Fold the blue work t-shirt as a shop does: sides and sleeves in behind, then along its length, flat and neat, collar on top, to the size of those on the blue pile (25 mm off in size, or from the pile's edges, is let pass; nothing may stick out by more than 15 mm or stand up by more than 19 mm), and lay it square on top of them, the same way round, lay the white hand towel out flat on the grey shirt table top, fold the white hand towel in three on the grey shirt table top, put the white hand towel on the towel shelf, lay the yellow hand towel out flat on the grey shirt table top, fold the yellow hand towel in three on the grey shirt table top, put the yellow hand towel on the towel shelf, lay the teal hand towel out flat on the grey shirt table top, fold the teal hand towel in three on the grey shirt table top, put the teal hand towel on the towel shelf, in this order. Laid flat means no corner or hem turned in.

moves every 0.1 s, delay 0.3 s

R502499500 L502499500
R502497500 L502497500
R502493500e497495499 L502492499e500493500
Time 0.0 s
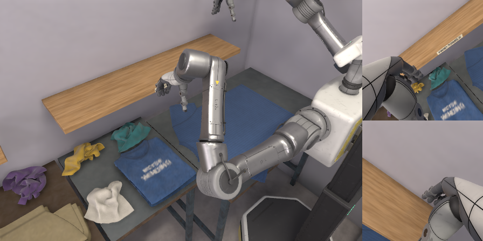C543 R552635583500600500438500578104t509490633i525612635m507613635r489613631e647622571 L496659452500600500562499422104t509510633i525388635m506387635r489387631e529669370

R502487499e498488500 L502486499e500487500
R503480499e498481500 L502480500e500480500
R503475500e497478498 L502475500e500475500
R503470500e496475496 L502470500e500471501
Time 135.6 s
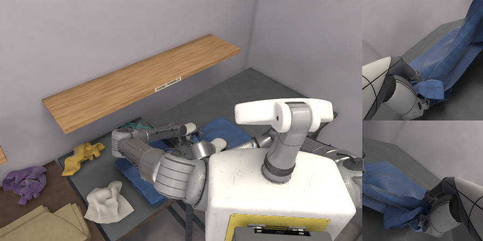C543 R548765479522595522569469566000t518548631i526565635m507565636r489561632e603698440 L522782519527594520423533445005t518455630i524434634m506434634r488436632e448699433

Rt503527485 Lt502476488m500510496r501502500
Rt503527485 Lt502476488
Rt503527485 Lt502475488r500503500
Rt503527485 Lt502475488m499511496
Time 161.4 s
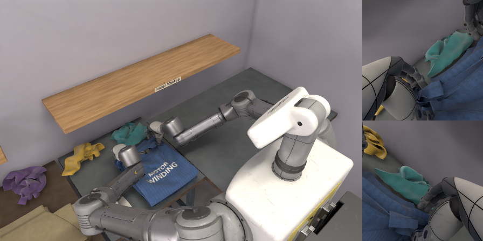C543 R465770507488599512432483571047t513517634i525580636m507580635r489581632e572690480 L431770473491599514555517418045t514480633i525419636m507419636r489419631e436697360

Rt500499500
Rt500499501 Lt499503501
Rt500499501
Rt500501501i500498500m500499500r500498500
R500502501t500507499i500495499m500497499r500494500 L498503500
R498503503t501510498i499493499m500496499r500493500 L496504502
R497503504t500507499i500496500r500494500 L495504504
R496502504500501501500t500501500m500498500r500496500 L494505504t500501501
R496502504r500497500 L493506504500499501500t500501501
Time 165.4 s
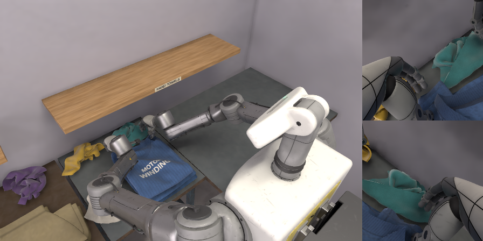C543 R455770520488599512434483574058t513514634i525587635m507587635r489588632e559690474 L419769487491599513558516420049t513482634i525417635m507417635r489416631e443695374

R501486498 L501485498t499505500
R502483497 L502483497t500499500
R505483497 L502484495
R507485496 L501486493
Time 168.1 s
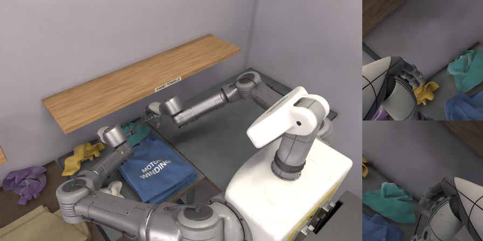C543 R465744514488599512435483574060t512513634i525589635m507589635r489589632e574671486 L419744475490599514558517420071t511493634i525406635m507405635r489405631e428679360

L500495470498497498500t500496500m500501500
L501495464498497498500t500490500i499505500m500502500r500502500
L501495461498496498500t500499500i500501500m499500500e490492474
L502497459497496498500t500495500i500504500m500503500r500503500e490492473
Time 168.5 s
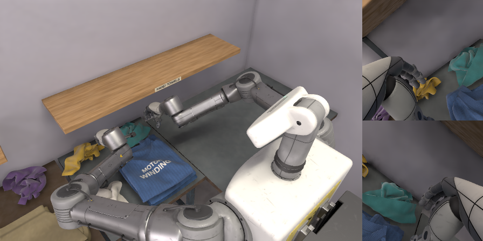C543 R465744514488599512435483574060t512513634i525589635m507589635r489589632e574671486 L418743467491599512560515422068t512491634i525407635m507407635r489407631e424678353

L501496460497496498500t500502500i500501500m500503500r500502500e491491474
L502496461497496498500t500501500m500501500e493493474
L502497461497495498500t500499500i500501500r500501500e494492473
L503500460497496498500t500499500m500502500r500502500
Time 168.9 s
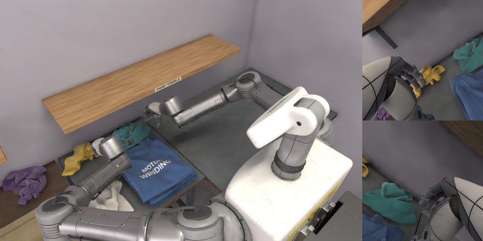C543 R465744514488599512435483574060t512513634i525589635m507589635r489589632e574672487 L418742451492599509565512425059t513486634i525411635m507409635r489410631e420675340

L502500459498497498500t500497500i500502500m500501500
L502499459498498498500t500493500i500504500m500503500
L503500459497497498500t500501500i500501500
L504501460497497498500t500502500i500499500
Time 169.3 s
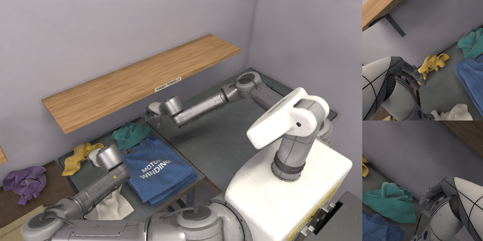C543 R465744514488599512435483574060t512513634i525589635m507589635r489589632e574671487 L419741435494600506569508428058t513486634i525412635m506411635r489411631e418673328

L506500460498498498500e500489472
L507500460498498498500r500501500
L507500461498498497500
L506501463498498497500i500501500m500501500
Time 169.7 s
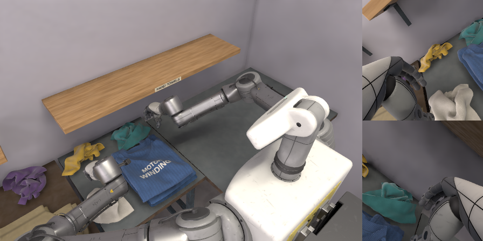C543 R465744514488599512435483574060t512513634i525589635m507589635r489589632e574671487 L420742418497600503572505431056t513485634i525413635m506412635r489411631e417669314

L506499468498498498500
L506498474498498499500
L505498482
L504498489
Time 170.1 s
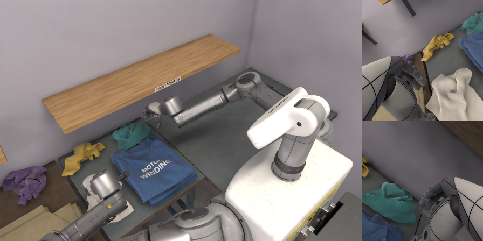C543 R465744514488599512435483574060t512513634i525589635m507589635r489589632e574671486 L422742403500600501574501433056t513485634i525413635m506413635r489412631e418665302

L503499495
hold
hold
hold
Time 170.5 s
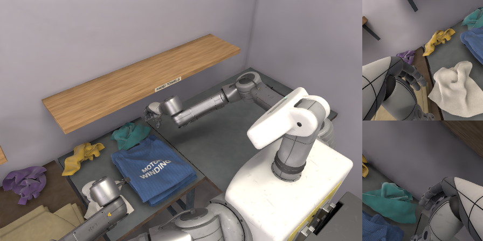C543 R465744514488599512435483574060t512513634i525589635m507589635r489589632e574671486 L423741398500600500575500434056t513485634i525414635m506413635r489412631e419664297

hold
hold
L502500500
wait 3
R504499497t500501500 L504499500r500501500
R507499493500500501500r500499500 L506500502501501501500
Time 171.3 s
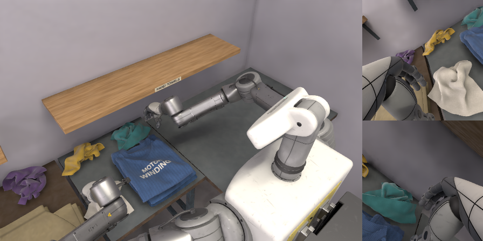C543 R465744514488599512435483574060t512513634i525589635m507589635r489589632e574671486 L424742398500600500575500434056t513485634i525414635m506413635r489412631e419664298

R512500486501500501500t500501500i500499500m500499500 L511500504502502502500t500499500m500501500
R517501479501499502500t500502500i500498500m500498500r500498500 L516500507503503502500t500498500i500502500m500502500r500502500e499508508
R523502472502499502500t500504500m500499500e519505504 L524502509504504503500t500496500m500501500e499514511
R528503466502499502500t501509500i500495500m500498500r500498500e522506504 L529505511505505505500t500491499i500505499m500502499r500502500e500521513
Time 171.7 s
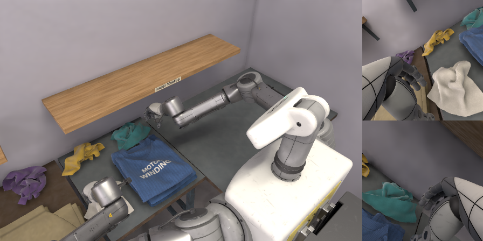C543 R467744511487598513435482574059t512513634i525589635m507589635r489589632e577672487 L425742398499600501574502433055t513485634i525414635m506413635r489413631e419665298

R532504462502499502500t500501500i500498500m500498500r500498500e524509503 L532507512506506505500t500499500i500501500m500501500
R534504460502498502500t500505500i500496500m500497500r500497500e525511502 L531508512506507505500t500496500i500503500m500503500r500502500
R534505461503498502500t500498500i500499500e524512500 L531509512506507506500t500502500i500500501m500501500
R532505462503498502500t500500501i500499500e520513499 L531510512507507506500t500499500i500501500r500503500
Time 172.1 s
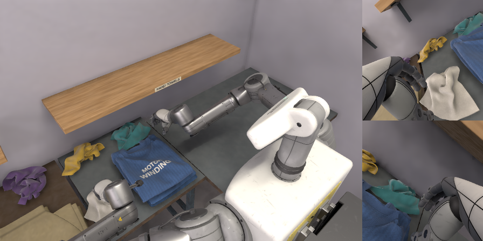C543 R477745498484597516434477572050t513519634i525584635m507586635r489586632e587675489 L436744403494599508569510428046t514479634i525417635m506416635r489415631e419672302

R529505463502498503500t500499500i500499500m500498500r500498500e517514498 L530511513507507506500t500494500i500503500m500501500r500502500
R527506465502499503500t500501500i500498500e515515497 L528512513507507505500t500499500i500502500m500503500r500502500
R526506467502499502500t500503499i500499500m500499500r500498500e513515496 L526510513507507505500t500498500i500502500m500501500
R526508468503499502500t501508499i500496500m500498500r500497500e512516495 L524510512506506505500t500502500m500502500r500502500
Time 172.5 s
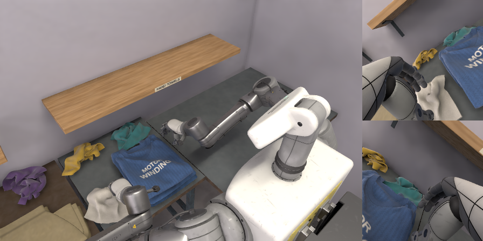C543 R490747482479596520434471569049t513519634i525583635m507584635r489584632e596680489 L448748409487597518560523423044t514478634i525419635m506417635r489418632e422685307

R525509470503498502500t500502500i500498500m500497500 L522511512505505505500
R523508473502498502500t500504500i500497500 L522512513504504503500
R521511474501499501500t500498500i499500500m500498500 L520513513
R519514474501500501500t500498500i500501500e504518493 L519514513501501501500
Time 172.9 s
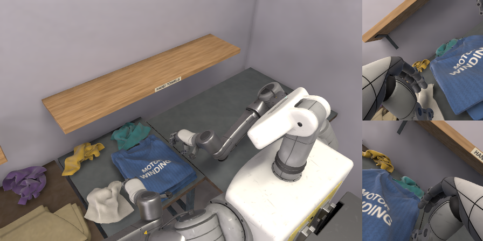C543 R499749470475594523434466567040t514524634i525579635m507581635r489581632e602687487 L457752414482594528551533421041t514477634i525421635m506420635r489420632e425695312

R517518474i500501500e501519492 L518515512
R515521475e501521491 L517517511
R512522479e501520490 L513517508
R509522485e501517491 L510517506
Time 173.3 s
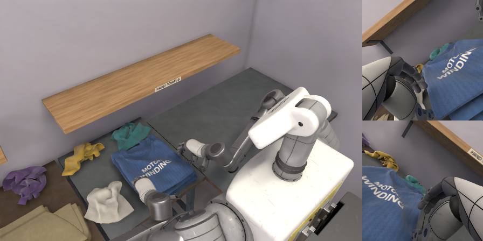C543 R507755459473593525434464566041t514522634i525580635m507579635r489580632e605694484 L465758420481593530549536420041t514478634i525421635m506420635r489420632e430704319

R505521491e500513493 L506516504
R502521496e500510495 L503516503
R499519499 L502515503
R499517501 L501515503
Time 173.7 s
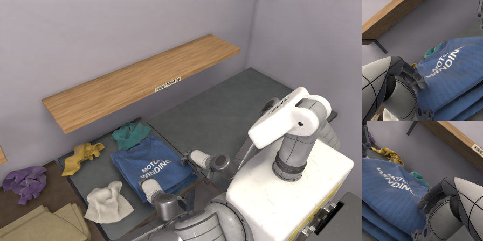C543 R511764453474593525434464566041t514522634i525580635m507579635r489580632e605702480 L469766423481593530549536420041t514478634i525421635m506420635r489420632e433710323

R499514502 L500513502
R498510502 L500509502e501501504
R498506501 L500507502
R498504501 L499506502
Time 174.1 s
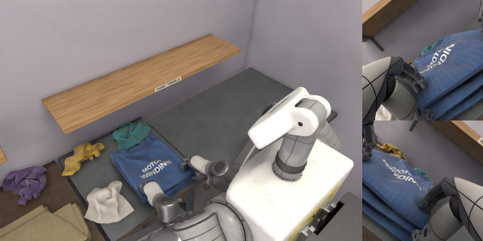C543 R510772453474593525434464566041t514522634i525580635m507579635r489580632e605705478 L469772425481593530549536420041t514478634i525421635m506420635r489420632e436713324

R499502501
L499505501
R500500500 Lt500501501
hold
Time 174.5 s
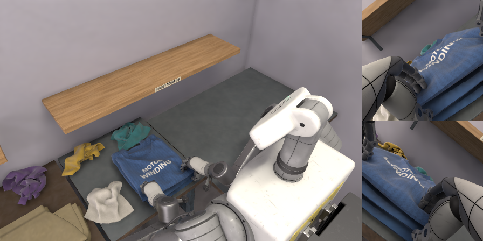C543 R510773454474593525434464566041t514522634i525580635m507579635r489580632e605706477 L470772425481594530549535420041t514477634i525421635m506420635r489420632e435712325

Lm500501501
Rr500499499
Ri500499500
Lt500502501m501502500
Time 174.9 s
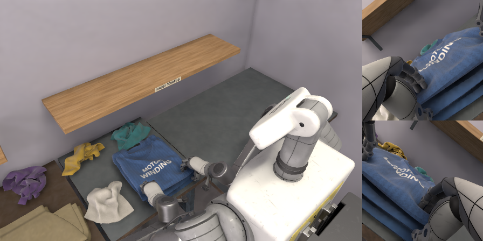C543 R509773454473593525434464566042t514522634i525580635m507580635r489580632e605706477 L469773425481594530549535420041t514477634i525420635m506420635r489420632e435713325

Lt500503501
Rm499500500
Lm500502499
Ri501500500r500500501
Lt499503500
hold
Rm501500500 Lt499504500i500501500
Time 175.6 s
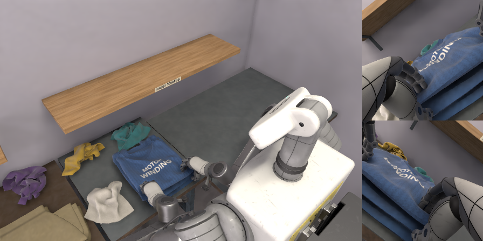C543 R509773454473593525434464566042t514522634i525580635m506580635r489580632e605706477 L469773425481593530549536420041t514477634i525420635m507420635r489420632e435713325

Ri500499500r500499500 L500503499t500501500r500501500
R500500500499499499500r500497500 L499502500499500499500t500499500m500501500r500503500
R499498500497499497500t500507499i499496499m500498500r500495500 L499500500497500498500t501492499i500504499m500502499r500505500
R499498500t500501500i500498500r500498500 L499499501t501483497i499509499m500505499
R499499500500500500500t500503500i500496500m500496500r500498500 L500500501500500500500t502475493i499514497m499508498r500503500
R500499500502500502500t500502501m500496501r500498500 L500500500502500501500t502475492i499514496m499509498r500503500
R500500500502500502500t500503500i500499500m500499500r500496500 L501501499503500502500t501482493i499513496m500509498r500504500
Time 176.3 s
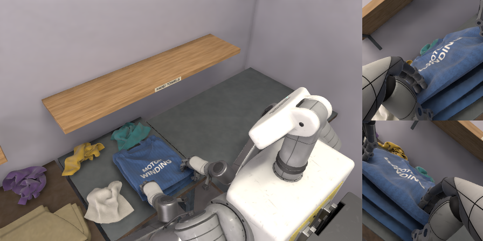C543 R509773454475594523433467566037t514525633i525578635m507579635r489577632e604705478 L469773426482594528549533420037t514474634i525422635m507421635r489424632e435712325

R500500500502500502500t500499500r500499500e497501500 L500501499503500502500t499490497i499510498r500504500
R499500500502500503500t500501500i500497500m500497500r500497500e497501500 L500501499503500502500t499493498r500504500
R499500500503500503500t501504500i500496500m500496500r500497500 L500501499503500502500t499493498i499510498m500505499r500504500
R499500499503500503500t501504500i500496500m500496500r500496500 L500501499503500502500t499494499m500505500r500504500
